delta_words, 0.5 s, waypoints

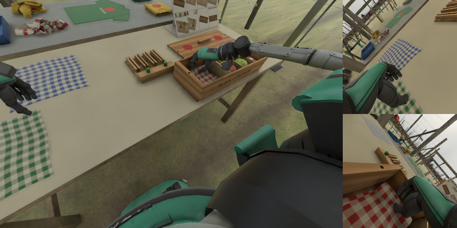R 154 400 559, -16 96 25, -87 -26 43, 23, tips 15 28 124, 21 66 125, 4 66 125, -12 68 121, -28 69 109. L -425 353 263, 0 100 -1, 38 -1 -92, 51, tips 15 -14 124, 21 -80 126, 4 -80 125, -13 -81 122, -27 -83 110. Base. Head -32 49. Camera 454, 6 82 57, 100 -7 0

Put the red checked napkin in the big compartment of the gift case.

R left 6 up 30 away 8 tipaway 2 tipleft 1 open 5t500498500i500503500m500503500r499505501l500503500 L right 0 open 1t500500500i500499500m500500500r500500500l500500500 B500500500 E501500
